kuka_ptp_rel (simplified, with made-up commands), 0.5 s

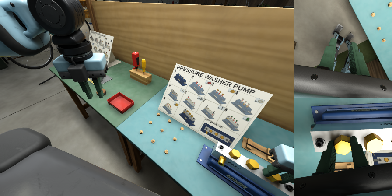R joints 105 71 -89 128 87 -89 -114, 371 -316 136, 0 0 -100, 16 99 0, 26. L joints 145 62 -100 125 117 -99 88, 351 275 314, 0 0 -100, 42 -91 0, 24. Torso joints 462. Base. Camera 156 28 545, 69 25 -68, 34 -94 0

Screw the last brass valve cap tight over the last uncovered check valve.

R: PTP_REL {A1 -0.44, A2 -0.24, A3 0.28, A4 0.01, A5 -0.31, A6 -0.30, A7 57.88}
R: GRIP(14.3)
L: PTP_REL {A1 -0.09, A2 -0.01, A3 -0.06, A4 0.03, A5 -0.05, A6 0.06, A7 0.01}
